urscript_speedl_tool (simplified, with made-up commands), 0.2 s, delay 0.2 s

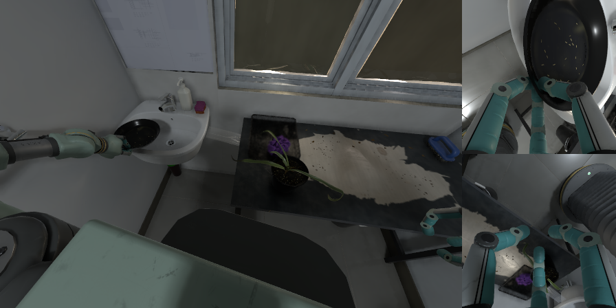R 465 403 75, 1 100 -1, -100 1 -1, 32, tips 0 -24 147, 21 12 147, -21 12 146. L -473 578 491, 2 80 60, 9 -60 80, 0, tips 0 7 145, 7 -6 146, -6 -6 145. Base. Head 17 52. Camera 707, 0 78 62, 100 0 0

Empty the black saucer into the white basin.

right: speedl(in_tool([0.000, -0.002, 0.001, 0.00, 0.00, 0.00]), a=5)
right: rq_move(198)
right: set_thumb([0.000, 0.000, 0.000])
right: set_index([0.000, 0.000, 0.000])
right: set_middle([0.000, 0.000, 0.000])
left: speedl(in_tool([-0.011, 0.055, -0.061, 0.59, 0.64, 0.52]), a=5)
left: rq_move(247)
left: set_thumb([0.000, 0.000, 0.000])
left: set_index([0.000, 0.000, 0.000])
left: set_middle([0.000, 0.000, 0.000])
set_base([0.000, 0.000, 0.00])
set_head([0.00, 0.00])
